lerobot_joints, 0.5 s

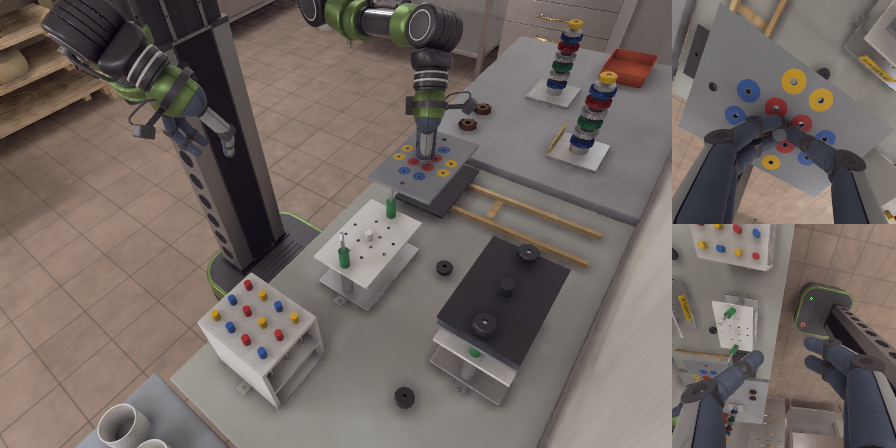R joints 30 -3 135 39 -103 158, 403 -295 398, -2 25 -97, -96 -27 -5, 44, tips 0 -31 145, 12 30 147, -12 30 147. L joints -15 22 79 27 -74 133, 618 33 256, -1 3 -100, 49 -87 -4, 4, tips 0 10 143, 12 -11 145, -12 -12 145. Torso joints 825. Base. Camera 952 -577 800, -49 48 -73, 77 64 -9
{"right_j1.pos": 30.0, "right_j2.pos": -3.3, "right_j3.pos": 135.4, "right_j4.pos": 39.2, "right_j5.pos": -102.8, "right_j6.pos": 158.2, "right_grip.pos": 35, "right_thumb_x.pos": 0.0, "right_thumb_y.pos": -30.9, "right_thumb_z.pos": 145.1, "right_index_x.pos": 11.5, "right_index_y.pos": 30.1, "right_index_z.pos": 146.8, "right_middle_x.pos": -11.5, "right_middle_y.pos": 29.9, "right_middle_z.pos": 146.6, "left_j1.pos": -14.8, "left_j2.pos": 22.3, "left_j3.pos": 78.7, "left_j4.pos": 27.0, "left_j5.pos": -73.9, "left_j6.pos": 133.0, "left_grip.pos": 3, "left_thumb_x.pos": 0.0, "left_thumb_y.pos": 9.9, "left_thumb_z.pos": 142.7, "left_index_x.pos": 11.5, "left_index_y.pos": -11.4, "left_index_z.pos": 145.0, "left_middle_x.pos": -11.5, "left_middle_y.pos": -11.8, "left_middle_z.pos": 144.9, "t1.pos": 824.8, "forward.pos": 0.0, "left.pos": 0.0, "turn_left.pos": 0.0}

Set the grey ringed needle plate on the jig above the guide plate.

{"right_j1.pos": 30.0, "right_j2.pos": -3.3, "right_j3.pos": 135.4, "right_j4.pos": 39.2, "right_j5.pos": -102.8, "right_j6.pos": 158.2, "right_grip.pos": 35, "right_thumb_x.pos": 0.0, "right_thumb_y.pos": -31.0, "right_thumb_z.pos": 145.1, "right_index_x.pos": 11.5, "right_index_y.pos": 30.2, "right_index_z.pos": 146.7, "right_middle_x.pos": -11.5, "right_middle_y.pos": 30.0, "right_middle_z.pos": 146.5, "left_j1.pos": -29.5, "left_j2.pos": 25.9, "left_j3.pos": 76.1, "left_j4.pos": 18.8, "left_j5.pos": -70.1, "left_j6.pos": 147.6, "left_grip.pos": 0, "left_thumb_x.pos": 0.0, "left_thumb_y.pos": 1.5, "left_thumb_z.pos": 138.3, "left_index_x.pos": 11.5, "left_index_y.pos": -3.2, "left_index_z.pos": 141.8, "left_middle_x.pos": -11.5, "left_middle_y.pos": -3.0, "left_middle_z.pos": 141.5, "t1.pos": 824.8, "forward.pos": 0.1, "left.pos": 0.0, "turn_left.pos": 0.0}
